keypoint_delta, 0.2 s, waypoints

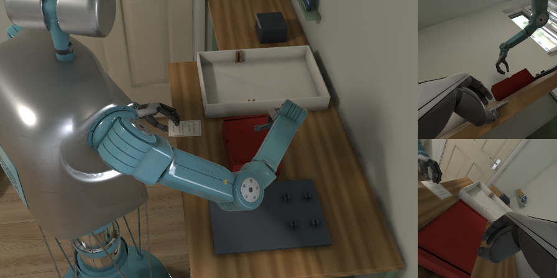R 211 1114 1062, 0 100 4, -1 -4 100, 16, tips 15 31 124, 21 63 125, 4 63 125. L -112 1243 1223, 79 54 -29, -57 82 -4, 24, tips 15 -27 124, 21 -67 125, 4 -64 125. Base. Camera 2049, 1 73 68, 100 -1 0

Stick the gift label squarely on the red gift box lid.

R500500500500500495500500504t500500500i500500500m500500500 L499499500503494500496504500t500497500i500503500m500505500 B500500500
